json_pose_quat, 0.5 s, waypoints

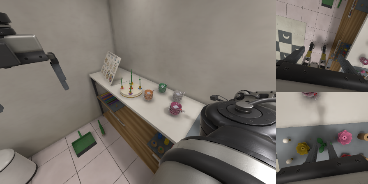R 39 -598 56, 24 3 -97, 16 -99 0, 30. L 403 -14 373, 0 0 -100, 0 -100 0, 110. Base. Head -45 35. Camera 102 -62 504, 58 -58 -57, -71 -71 0
{"right": {"position": [0.039, -0.598, 0.056], "rotation": [0.008, -0.989, -0.079, -0.121], "gripper": 0.030}, "left": {"position": [0.403, -0.014, 0.373], "rotation": [0.000, 1.000, 0.001, 0.000], "gripper": 0.110}, "base": [0.000, 0.000, 0.000], "head": [-0.785, 0.610]}

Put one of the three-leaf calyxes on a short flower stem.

{"right": {"position": [0.035, -0.600, 0.049], "rotation": [-0.015, -0.982, 0.089, -0.167]}, "left": {"position": [0.404, -0.014, 0.373]}}
